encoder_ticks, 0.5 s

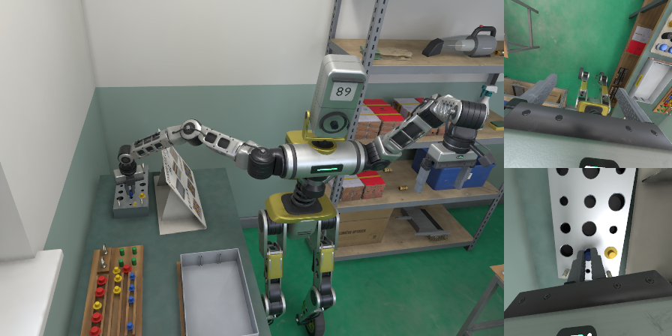R joints 81 137 -127 49 116 -60 72, -246 -704 89, -16 -4 -99, -25 97 0, 12. L joints 152 14 -135 57 -30 109 -151, 437 160 546, 0 0 -100, 0 -100 0, 110. Torso joints 439. Base. Camera 1115 -535 1109, -80 21 -56, 21 98 7
2975,3606,600,2605,3366,1362,2862,12,3783,2204,517,2698,1703,3285,324,110,439,0,0,2048

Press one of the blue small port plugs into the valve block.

2996,3601,585,2596,3358,1370,2863,0,3783,2204,517,2698,1703,3285,324,110,439,0,0,2048
